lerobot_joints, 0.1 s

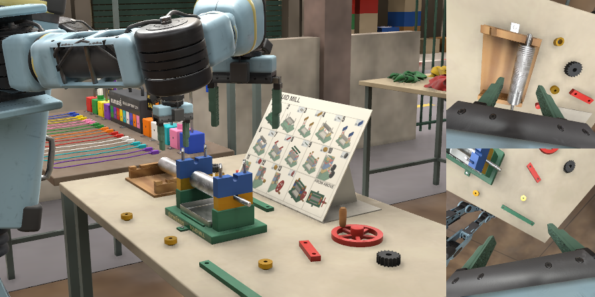R joints 106 69 -82 113 -83 101 1, 397 -358 315, 0 0 -100, 70 -71 0, 106. L joints 102 37 -117 64 103 -67 -65, 571 342 116, 0 0 -100, 100 0 0, 66. Torso joints 504. Base. Camera -226 -1389 544, 47 85 -23, 87 -49 -2
{"right_j1.pos": 106.0, "right_j2.pos": 68.7, "right_j3.pos": -82.2, "right_j4.pos": 113.3, "right_j5.pos": -83.2, "right_j6.pos": 100.9, "right_j7.pos": 0.9, "right_grip.pos": 96, "left_j1.pos": 102.1, "left_j2.pos": 37.0, "left_j3.pos": -117.1, "left_j4.pos": 64.1, "left_j5.pos": 102.8, "left_j6.pos": -66.9, "left_j7.pos": -65.5, "left_grip.pos": 60, "t1.pos": 503.7, "forward.pos": 0.0, "left.pos": 0.0, "turn_left.pos": 0.0}

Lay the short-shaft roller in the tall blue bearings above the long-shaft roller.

{"right_j1.pos": 105.9, "right_j2.pos": 68.6, "right_j3.pos": -82.2, "right_j4.pos": 113.3, "right_j5.pos": -83.3, "right_j6.pos": 100.9, "right_j7.pos": 0.9, "right_grip.pos": 96, "left_j1.pos": 99.7, "left_j2.pos": 36.1, "left_j3.pos": -116.7, "left_j4.pos": 62.5, "left_j5.pos": 102.2, "left_j6.pos": -65.4, "left_j7.pos": -65.8, "left_grip.pos": 60, "t1.pos": 503.7, "forward.pos": -0.1, "left.pos": -0.2, "turn_left.pos": 0.0}
